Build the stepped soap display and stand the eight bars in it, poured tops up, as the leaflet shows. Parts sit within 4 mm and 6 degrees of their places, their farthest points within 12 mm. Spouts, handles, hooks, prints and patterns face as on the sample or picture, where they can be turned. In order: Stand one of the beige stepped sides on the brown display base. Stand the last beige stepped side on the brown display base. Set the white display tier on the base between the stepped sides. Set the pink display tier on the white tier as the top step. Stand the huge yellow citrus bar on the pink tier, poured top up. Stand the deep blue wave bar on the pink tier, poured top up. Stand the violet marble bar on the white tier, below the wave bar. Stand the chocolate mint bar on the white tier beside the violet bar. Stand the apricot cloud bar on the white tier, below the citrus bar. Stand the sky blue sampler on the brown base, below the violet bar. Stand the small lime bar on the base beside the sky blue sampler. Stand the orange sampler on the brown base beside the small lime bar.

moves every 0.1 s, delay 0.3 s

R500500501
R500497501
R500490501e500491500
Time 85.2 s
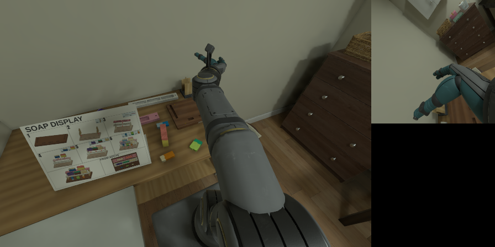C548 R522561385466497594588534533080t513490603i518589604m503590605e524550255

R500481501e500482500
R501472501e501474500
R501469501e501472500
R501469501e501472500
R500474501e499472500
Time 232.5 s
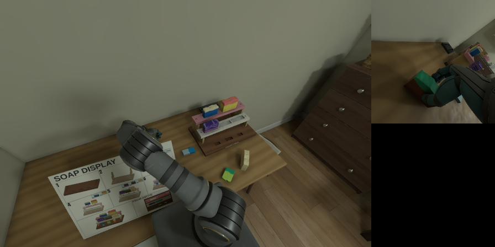C548 R457675379500600501576500565034t512516604i520564605m505563605e475585305

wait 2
R501488501
R501474501t500497500i500502500m500503500
R501456501500494500500i500503500
R501445500500488498500i500502500
R501443500500481497500
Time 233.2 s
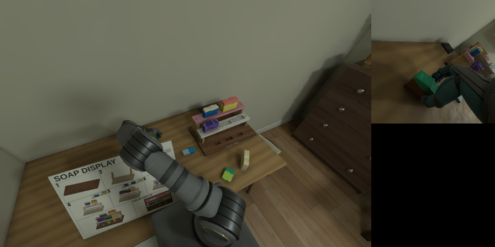C548 R457674379500600501576500565037t513514604i520565605m505565605e475583304

R501447500500478496500
R501454500500476496500
R501461500500476496500
R501466500500475496500
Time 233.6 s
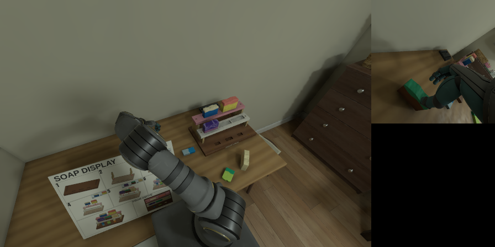C548 R457657379501600501566498575042t513512604i520567605m505567605e481571299

R501471500501475497500
R501474501501475497500
R501477500501476497500
R501479500501476497500
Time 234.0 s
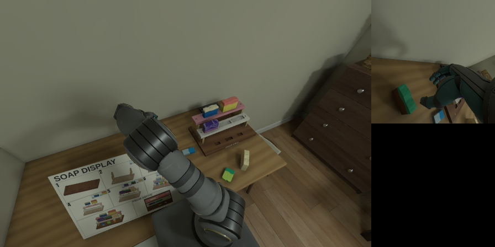C548 R457643379506600502542496590042t513512604i520567605m505567605e488563295

R501481500502476497500
R502484501502475498500
R502486501502475498500
R502488500502475498500
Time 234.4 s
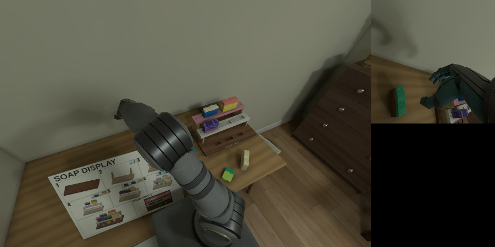C548 R458636379508600506515493599042t513512604i520567605m505567605e496557292

R502489500503475498500
R502491500503475499500
R502493500503476499500
R502495500503476499500
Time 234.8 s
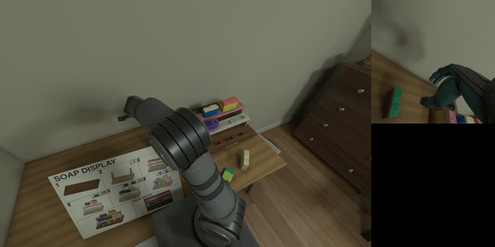C548 R458631379508599511485491598042t513512604i520567605m505567605e503553291

R501496500503476499500
R502497500503475500500
R502497500503475500500
R503497500503475501500
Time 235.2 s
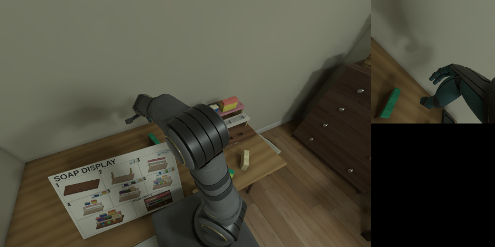C548 R458629379506598516458488590042t513512604i520567605m505567605e509551291

R503498500503475500500
R503498501503476501500
R503498501504476501500
R502499501504475502500e536508522
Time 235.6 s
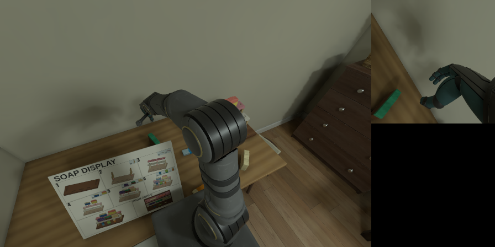C548 R458628379500598521434485574042t513512604i520567605m505567605e518550295

R503499501504475502500
R503501501503474503500
R503502501504475503500
R504504501504475503500
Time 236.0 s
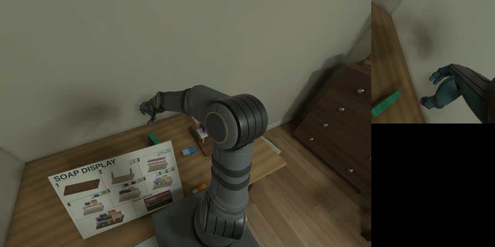C548 R459628379494597524417482552042t513512604i520567605m505567605e529552302

R504506501504475503500
R504509500503475503500
R504512500503475503500
R505515500503475504500
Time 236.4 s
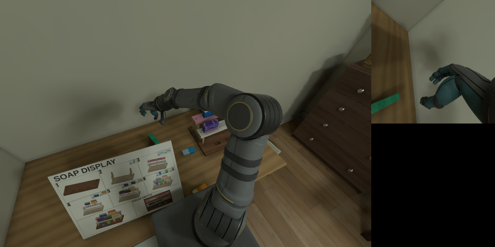C548 R460629379484595525406477525042t513512604i520567605m505567605e540558310

R505517500502475504500
R505519501502476504500
R505521501502476503500
R504525501502476503500
